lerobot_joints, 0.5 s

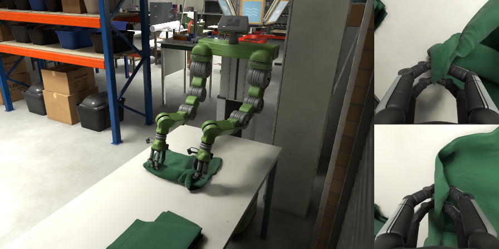R joints -6 19 32 56 146 104 -31, 682 -146 811, 36 1 -93, -93 -6 -36, 0, tips 19 -4 147, 18 11 149, -18 8 148, -18 -7 147. L joints -7 14 48 44 34 -102 82, 676 113 828, 35 -8 -93, -70 -68 -21, 1, tips 18 10 144, 18 -7 144, -18 -9 144, -18 6 142. Torso joints 641. Base. Camera 1835 730 1702, -79 -46 -41, -51 86 1
{"right_j1.pos": -5.6, "right_j2.pos": 19.1, "right_j3.pos": 32.0, "right_j4.pos": 56.4, "right_j5.pos": 145.7, "right_j6.pos": 104.1, "right_j7.pos": -30.9, "right_grip.pos": 0, "right_thumb_x.pos": 19.5, "right_thumb_y.pos": -3.9, "right_thumb_z.pos": 147.4, "right_index_x.pos": 18.4, "right_index_y.pos": 11.2, "right_index_z.pos": 148.5, "right_middle_x.pos": -18.4, "right_middle_y.pos": 8.5, "right_middle_z.pos": 148.1, "right_ring_x.pos": -18.4, "right_ring_y.pos": -7.5, "right_ring_z.pos": 147.5, "left_j1.pos": -7.3, "left_j2.pos": 14.2, "left_j3.pos": 47.6, "left_j4.pos": 43.9, "left_j5.pos": 33.6, "left_j6.pos": -102.2, "left_j7.pos": 81.6, "left_grip.pos": 1, "left_thumb_x.pos": 18.3, "left_thumb_y.pos": 10.2, "left_thumb_z.pos": 144.4, "left_index_x.pos": 18.4, "left_index_y.pos": -6.8, "left_index_z.pos": 143.7, "left_middle_x.pos": -18.4, "left_middle_y.pos": -8.7, "left_middle_z.pos": 144.1, "left_ring_x.pos": -18.4, "left_ring_y.pos": 6.4, "left_ring_z.pos": 142.5, "t1.pos": 640.7, "forward.pos": 0.0, "left.pos": 0.0, "turn_left.pos": 0.0}

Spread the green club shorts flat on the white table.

{"right_j1.pos": -5.5, "right_j2.pos": 30.8, "right_j3.pos": 26.8, "right_j4.pos": 43.5, "right_j5.pos": 144.2, "right_j6.pos": 108.9, "right_j7.pos": -32.6, "right_grip.pos": 0, "right_thumb_x.pos": 18.3, "right_thumb_y.pos": 27.9, "right_thumb_z.pos": 126.0, "right_index_x.pos": 18.4, "right_index_y.pos": -35.3, "right_index_z.pos": 115.4, "right_middle_x.pos": -18.4, "right_middle_y.pos": -35.5, "right_middle_z.pos": 114.4, "right_ring_x.pos": -18.4, "right_ring_y.pos": 35.5, "right_ring_z.pos": 115.5, "left_j1.pos": -7.5, "left_j2.pos": 26.4, "left_j3.pos": 41.2, "left_j4.pos": 32.1, "left_j5.pos": 34.4, "left_j6.pos": -106.5, "left_j7.pos": 83.8, "left_grip.pos": 0, "left_thumb_x.pos": 18.3, "left_thumb_y.pos": -13.4, "left_thumb_z.pos": 130.5, "left_index_x.pos": 18.4, "left_index_y.pos": 26.6, "left_index_z.pos": 120.8, "left_middle_x.pos": -18.4, "left_middle_y.pos": 24.9, "left_middle_z.pos": 121.6, "left_ring_x.pos": -18.4, "left_ring_y.pos": -24.7, "left_ring_z.pos": 122.2, "t1.pos": 640.7, "forward.pos": 0.1, "left.pos": 0.0, "turn_left.pos": 0.0}
